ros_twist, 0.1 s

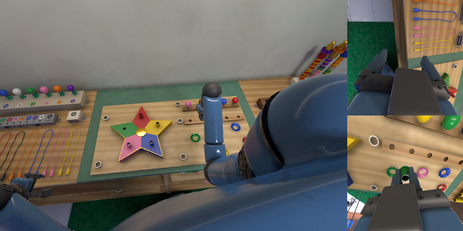R 428 -400 911, 7 -5 -100, 0 -100 5, 22. L 438 388 959, 37 18 -91, 78 -59 20, 94. Base. Camera 93 -34 1617, 49 -27 -83, -48 -88 0

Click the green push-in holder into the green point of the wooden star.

right_twist: {linear: {x: 0.084, y: 0.246, z: 0.000}, angular: {x: 0.03, y: -0.03, z: 0.00}}
right_gripper: {position: 0.013}
left_twist: {linear: {x: 0.000, y: 0.000, z: 0.000}, angular: {x: 0.00, y: 0.00, z: 0.00}}
left_gripper: {position: 0.094}
cmd_vel: {linear: {x: 0.000, y: 0.000}, angular: {z: 0.00}}
